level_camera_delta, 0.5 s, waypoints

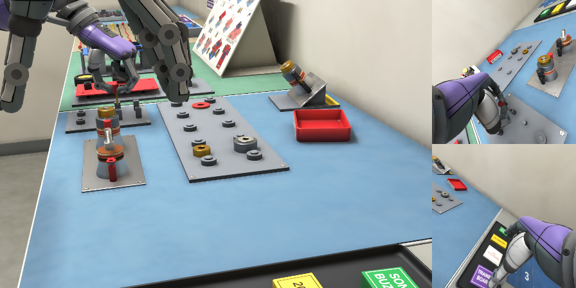R -95 92 381, 0 100 0, 97 0 22, 96, tips 15 -12 123, 21 106 124, 4 106 125, -13 107 122. L -201 252 985, 0 100 0, -98 0 22, 1, tips 18 -34 106, 19 -56 108, 6 -45 63, -10 -43 55. Base. Camera 302, -1 34 94, 100 4 0

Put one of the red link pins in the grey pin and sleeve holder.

R500500500 L502521499499500499499t501495498i501505497m500500500r500500500 B500500500
